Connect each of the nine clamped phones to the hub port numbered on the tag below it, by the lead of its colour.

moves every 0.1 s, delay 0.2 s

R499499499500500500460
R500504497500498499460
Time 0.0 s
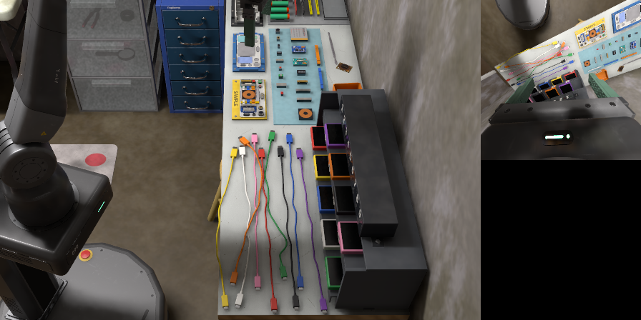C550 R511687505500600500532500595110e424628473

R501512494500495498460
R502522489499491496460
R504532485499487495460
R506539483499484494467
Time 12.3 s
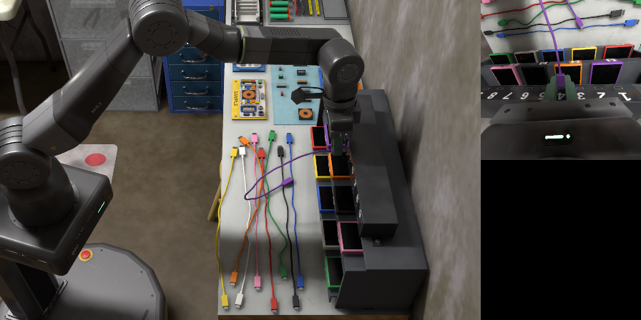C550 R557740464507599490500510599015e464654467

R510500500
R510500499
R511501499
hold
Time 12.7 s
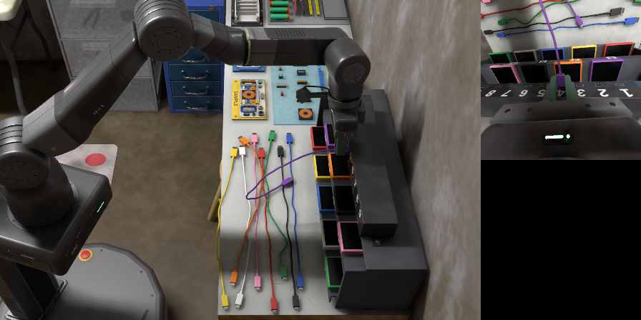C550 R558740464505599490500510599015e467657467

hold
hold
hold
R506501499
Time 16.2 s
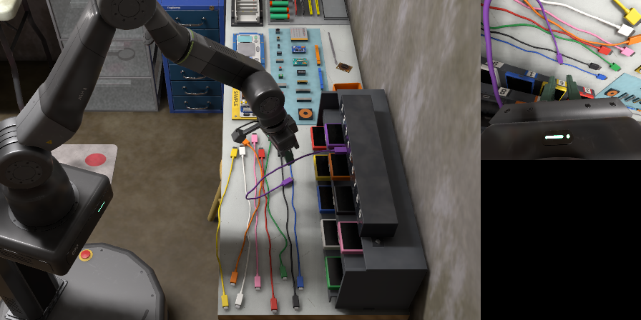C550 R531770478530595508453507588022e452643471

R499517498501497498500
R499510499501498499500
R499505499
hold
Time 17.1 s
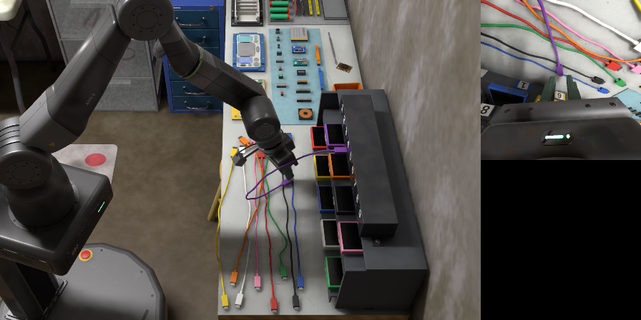C550 R531777477531594512448506585022e457648470

R498513498500496509500
R498513499500497506500
R498511499
R498506499
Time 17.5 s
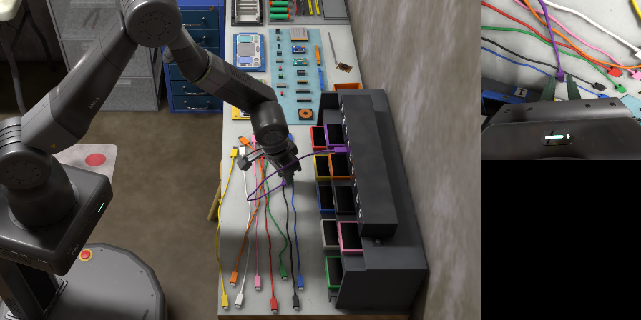C550 R531782476519597513444500583022e462653470

hold
hold
R499499500500500500478
hold
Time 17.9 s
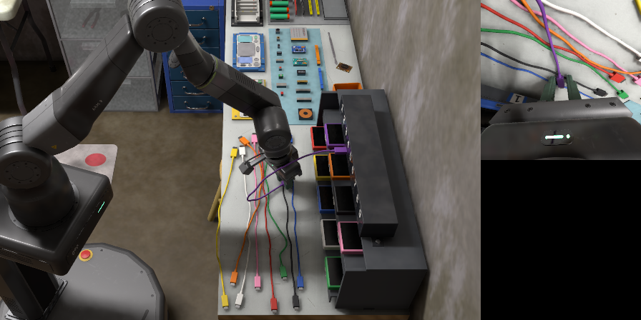C550 R531785476519597513444500583022e463654470

hold
R499499499
hold
hold
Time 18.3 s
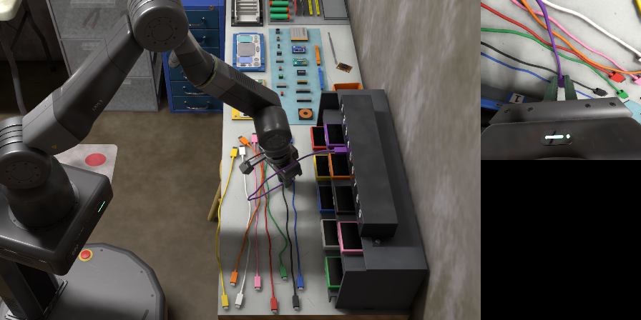C550 R531785476519597513444500583012e463654470

hold
hold
R499492500500501500500
R500483502500503499500
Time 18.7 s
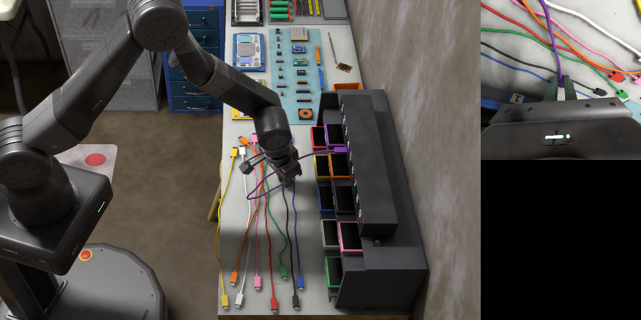C550 R531785476518597513444500583012e463654470

R502478508500508498500
R503477515500513498500
R505477520499516498500
R507477521499517497500
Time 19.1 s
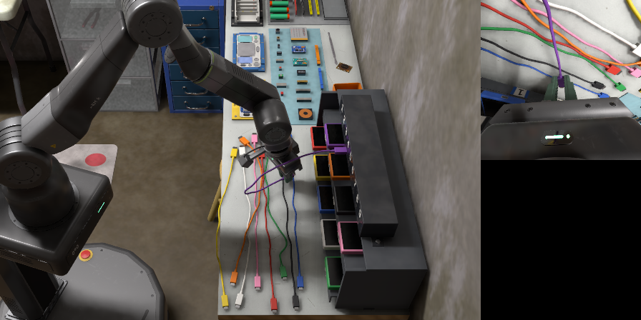C550 R531778478521597511451501587012e458649472

R509476520500517497500
R511475517500518497500
R513475513499517498500
R514477510499516498500
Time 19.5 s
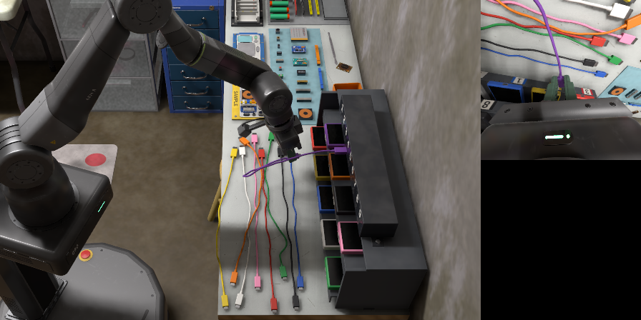C550 R536767488527596503479503598012e453647477

R515482507499513498500
R514488504500509498500
R513493502500505499500
R510496500
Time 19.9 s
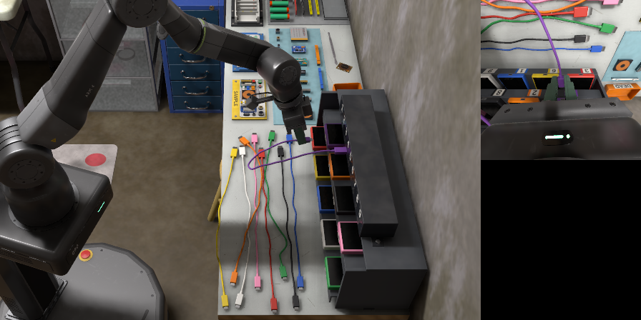C550 R542759492529596496497505600012e453647479

R506498500
hold
hold
R499499499
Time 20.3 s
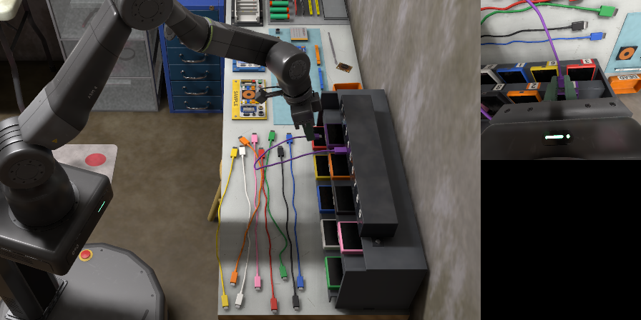C550 R546758492529595495500505600012e455649480

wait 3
R502499499
R505499499
R505499499
R503499500
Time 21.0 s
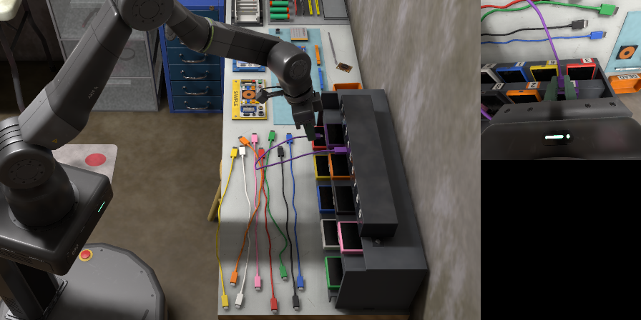C550 R547758492529595495499505600012e456650480

R504499500
R506499500
R509499500
R512499500
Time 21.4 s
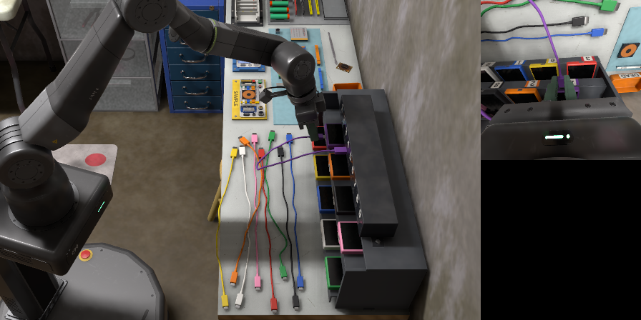C550 R548758492528596495500505600012e457651480

R516499500
R519500500
R520500500
hold
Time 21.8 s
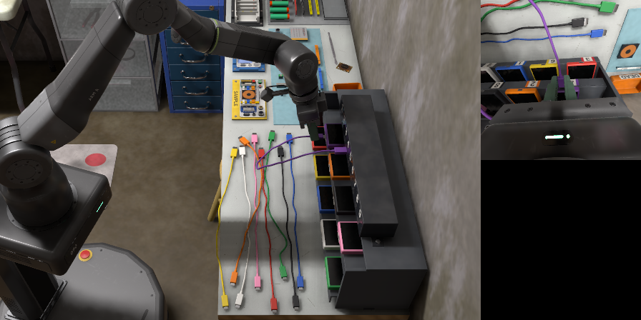C550 R548758492525597495500506600012e458652480

hold
R515500500
R511500500
R505500500
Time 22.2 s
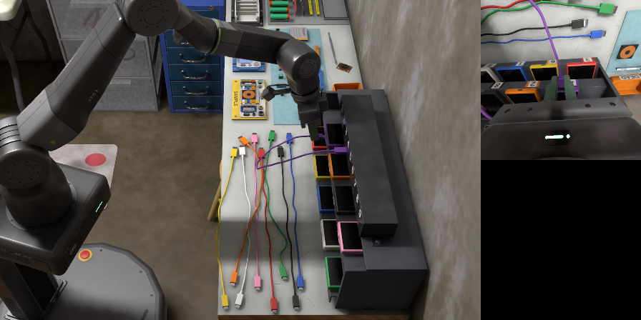C550 R548758492524597495500505600012e459653480

R501500499
R498500499
R496499499
R495499499
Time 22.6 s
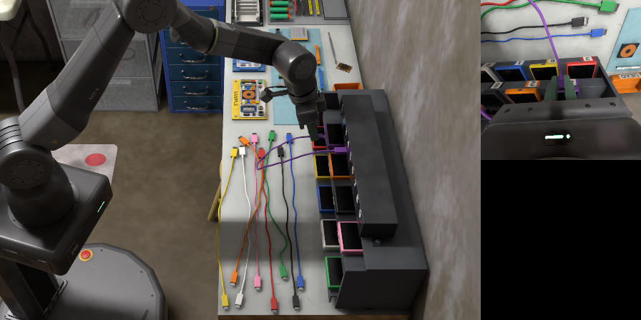C550 R548758492529596495499505600012e456650480

hold
hold
hold
hold
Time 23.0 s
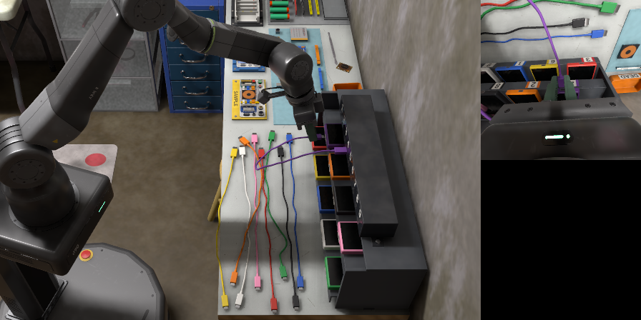C550 R547758492529595495499505600012e456649480

R498497500503500500500
R499496500505500500500
R501497500504500500500
R502499500
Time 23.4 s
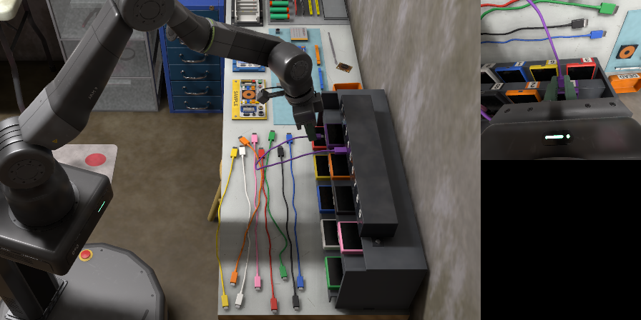C550 R547758492529596499499501600012e455649479

R503499500
R504499499
R506498499
R507498499
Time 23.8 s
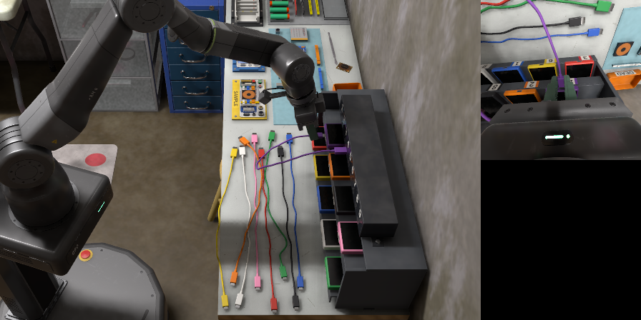C550 R548758492529596500499500600012e456650478

R509499500
R510499500
hold
R509499500
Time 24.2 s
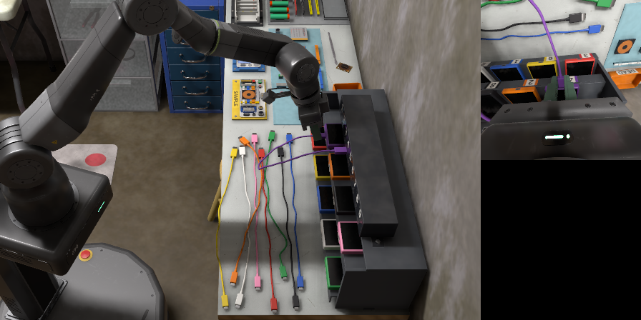C550 R550758492527596500500500600012e458651479

R509499500
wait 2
R505499500
R502499500
R499499500
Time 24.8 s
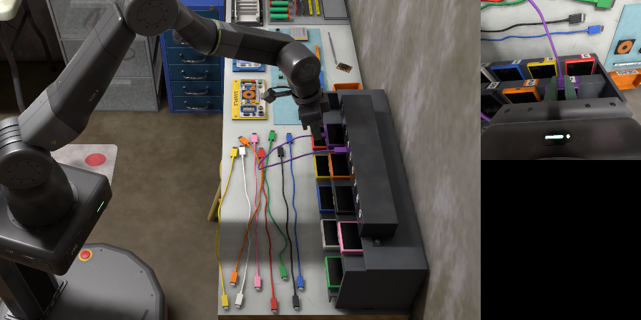C550 R550758492528596500500500600012e458651479

R497499499
hold
hold
R497498500500500500510
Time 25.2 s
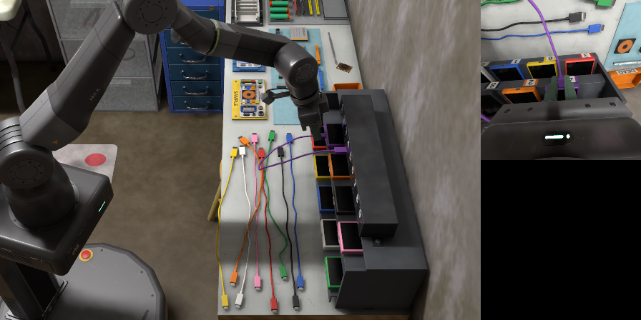C550 R550758492529596500499500600012e457650478

hold
hold
hold
hold
hold
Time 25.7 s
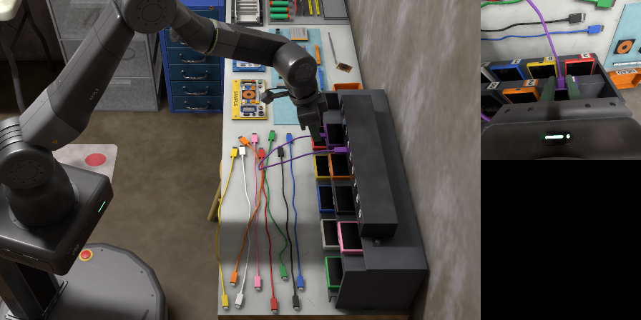C550 R549758492529596500500500600022e456650479

R496491499500499500500
R493483499500496500500
R491479499500490500500
R491479499500485501500
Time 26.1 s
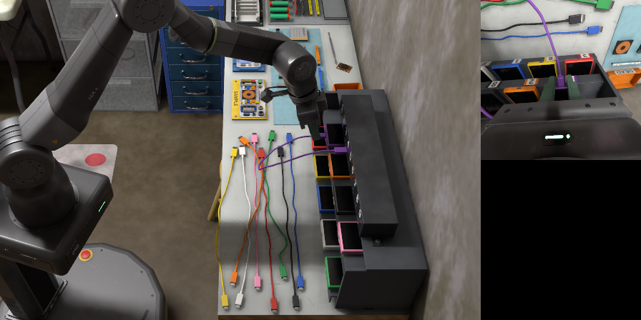C550 R547753492529596501495500600022e454648478

R490478499500483501500
R489477500500482501500
R487478501500481501500
R486480502500481501500
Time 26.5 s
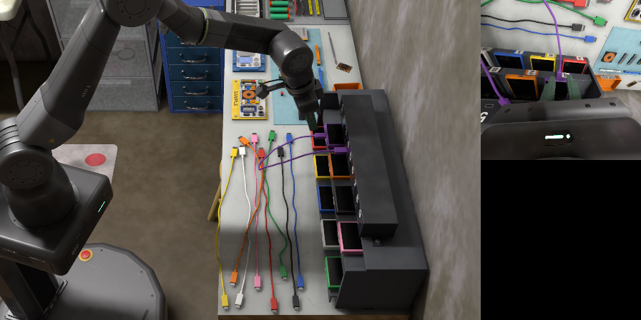C550 R543744492527596509469500595022e449642474

R483484504499481502500
R481487506499481501500
R479493508500481501500
R478499508500481501500
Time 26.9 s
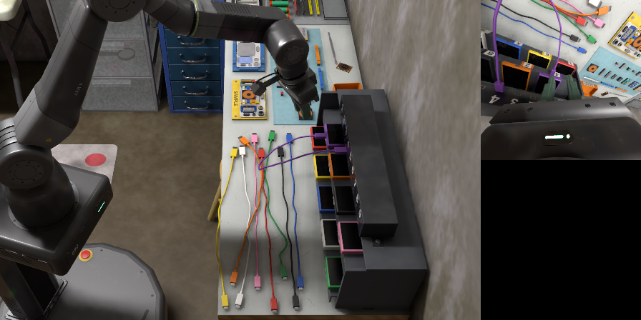C550 R537738494522596514446500584022e444637472

R478505509499481501500
R479508509499481501500
R480510509499482501500
R480510509499482501500
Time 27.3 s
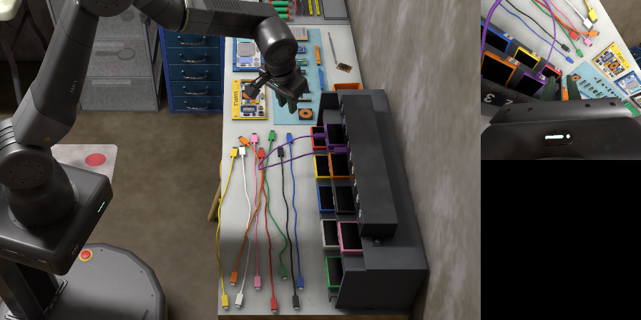C550 R528740498516597519424500565022e440636472

R481511509499481501500
R482512509499481500500
R482514508499481500500
R482514508500481501500
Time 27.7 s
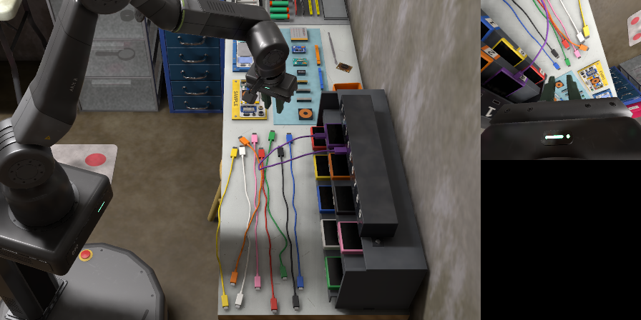C550 R520746503509597521407500537022e440636474

R483514509500482501500
R484515508499482500500
R484516508499481500500
R485516508499481500500
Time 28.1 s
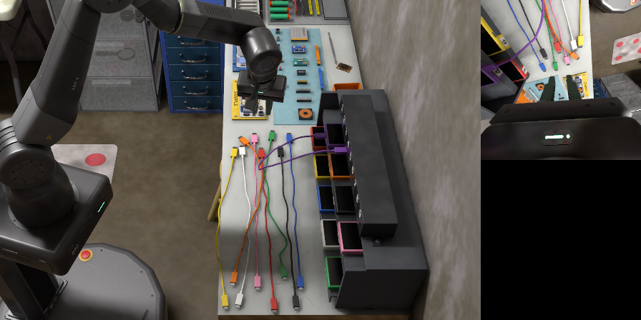C550 R514752507503598521401500514022e441637477

R486517507499481500500
R486518506499481500500
R488518506499482499500
R489519506499482499500
